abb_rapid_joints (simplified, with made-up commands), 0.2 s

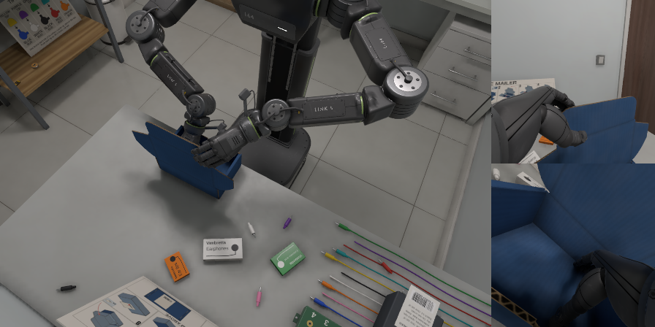R joints 65 24 -96 94 25 -69 86, 532 -28 812, 3 0 -100, 100 2 3, 81, tips 13 -12 103, 18 89 104, 2 89 104, -11 90 102, -23 87 86. L joints 86 52 -97 110 22 -24 114, 589 74 1055, 25 -71 -66, -94 -3 -33, 33, tips 12 -17 105, 18 -62 105, 3 -62 105, -11 -63 102, -23 -64 91. Torso joints 736. Base. Camera 921 375 1740, -44 -23 -86, -51 86 3
T_ROB_R: MoveAbsJ [64.5,23.5,-96.3,94.0,25.0,-69.2,86.0], v10, fine, tool0;
T_ROB_R: g_MoveTo 80.6;
T_ROB_R: Set_thumb [13.1,-12.1,102.7];
T_ROB_R: Set_index [17.6,89.0,104.3];
T_ROB_R: Set_middle [1.9,89.2,104.1];
T_ROB_R: Set_ring [-10.7,89.7,101.7];
T_ROB_R: Set_little [-23.5,86.7,86.4];
T_ROB_L: MoveAbsJ [86.1,51.8,-97.3,109.5,21.8,-24.2,114.1], v10, fine, tool0;
T_ROB_L: g_MoveTo 33.0;
T_ROB_L: Set_thumb [12.5,-16.6,104.6];
T_ROB_L: Set_index [18.0,-62.3,105.3];
T_ROB_L: Set_middle [3.4,-61.9,105.2];
T_ROB_L: Set_ring [-10.6,-62.5,101.9];
T_ROB_L: Set_little [-23.2,-63.7,91.4];
Set_torso [736.4];
Set_base [0.0,0.0,0.0];

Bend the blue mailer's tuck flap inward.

T_ROB_R: MoveAbsJ [64.1,23.1,-96.4,92.1,26.9,-67.5,84.6], v40, fine, tool0;
T_ROB_R: Set_thumb [12.7,-9.8,103.1];
T_ROB_R: Set_index [17.6,89.1,104.5];
T_ROB_R: Set_middle [5.3,89.2,106.6];
T_ROB_R: Set_ring [-10.9,90.5,102.4];
T_ROB_R: Set_little [-23.8,87.6,85.5];
T_ROB_L: MoveAbsJ [86.4,51.6,-97.5,109.0,22.2,-23.9,113.9], v10, fine, tool0;
T_ROB_L: g_MoveTo 24.4;
T_ROB_L: Set_thumb [12.5,-21.6,104.6];
T_ROB_L: Set_index [18.0,-57.5,105.3];
T_ROB_L: Set_middle [3.4,-56.9,105.2];
T_ROB_L: Set_ring [-10.6,-57.7,101.9];
T_ROB_L: Set_little [-23.2,-57.6,91.3];
Set_torso [735.6];
Set_base [0.1,0.1,0.0];
